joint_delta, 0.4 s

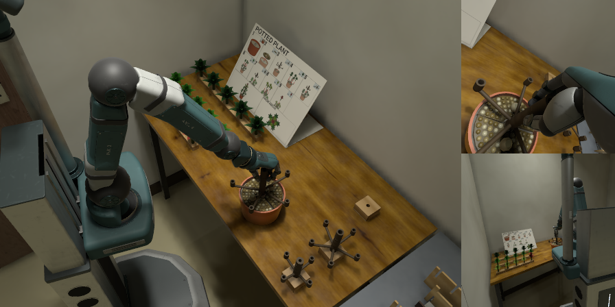R joints 2 8 137 -4 1, 498 -1 937, 2 1 -100, 100 -5 2, 13, tips 16 32 124, 23 61 126, 6 60 125. Torso joints 598. Base. Camera 180 -699 1976, 19 61 -77, 96 -30 0

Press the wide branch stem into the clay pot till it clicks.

R500497499505500522t500489500i500512500m501513500
